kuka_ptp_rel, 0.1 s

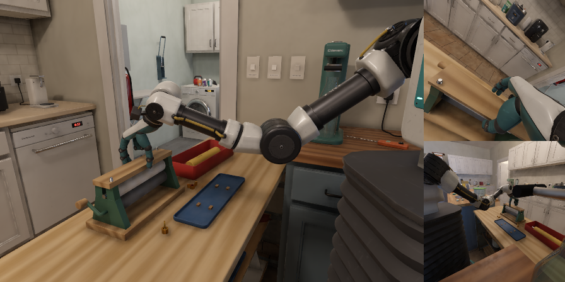R joints 47 3 66 -12 -77 21, 661 -300 954, 0 0 -100, 91 -41 0, 67, tips 15 6 124, 23 88 125, 6 88 125, -10 40 65, -21 39 59. Torso joints 371. Base. Camera 425 432 1243, 2 -96 -29, -100 -2 0

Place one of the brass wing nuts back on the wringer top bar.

PTP_REL {A1 -1.16, A2 -0.60, A3 4.32, A4 0.96, A5 -2.67, A6 -2.55}
GRIP(47.3)
SET_thumb({thumb_x 0.0, thumb_y 3.9, thumb_z -0.1})
SET_index({index_x 0.0, index_y -4.4, index_z -0.1})
SET_middle({middle_x 0.0, middle_y -3.6, middle_z 0.0})
